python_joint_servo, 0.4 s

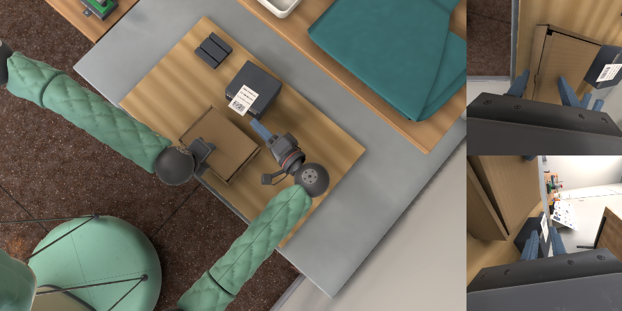R joints 4 17 13 90 91 -85 3, 701 -333 107, 32 92 -23, -3 25 97, 24. L joints 49 7 -90 100 26 -88 -9, 565 -249 82, 37 -8 -92, 90 -20 38, 57. Torso joints 872. Base. Camera 393 -439 1314, 17 10 -98, 49 -87 0
right.servo_j([0.070, 0.292, 0.220, 1.574, 1.591, -1.482, 0.045])
right.gripper.move(0.024)
left.servo_j([0.853, 0.122, -1.579, 1.754, 0.458, -1.539, -0.163])
left.gripper.move(0.057)
torso.move(0.872)
base.move(0.000, 0.000, 0.000)

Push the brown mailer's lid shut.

right.servo_j([0.187, 0.272, 0.177, 1.321, 1.791, -1.694, -0.020])
left.servo_j([0.868, 0.115, -1.544, 1.756, 0.520, -1.566, -0.186])
